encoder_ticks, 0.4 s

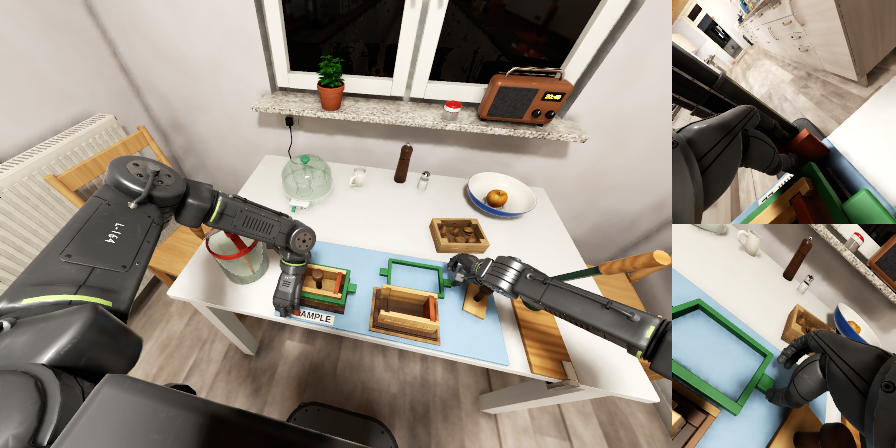R joints 61 53 -95 93 34 -36 69, 549 -237 68, 0 12 -99, 100 5 0, 36, tips 12 15 104, 19 64 106, 5 64 106, -8 34 56, -18 33 50. L joints 86 35 -129 94 115 -72 -136, 360 200 73, 0 0 -100, 100 -7 0, 8, tips 13 -29 104, 18 -49 105, 4 -49 105, -8 -34 56, -18 -33 50. Torso joints 773. Base. Camera 131 17 691, 65 15 -75, 22 -98 0
2743,2652,972,3106,2440,1633,2828,36,12,15,104,19,64,106,5,64,106,-8,34,56,-18,33,50,3024,2441,579,3123,3356,1224,495,8,13,-29,104,18,-49,105,4,-49,105,-8,-34,56,-18,-33,50,773,0,0,2048

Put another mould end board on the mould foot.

2741,2651,972,3104,2438,1634,2829,36,12,15,104,20,64,106,5,64,106,-8,34,56,-17,33,50,3111,2478,595,3199,3403,1181,546,0,13,-40,101,17,-43,103,4,-45,103,-8,-34,56,-18,-32,51,774,0,0,2048
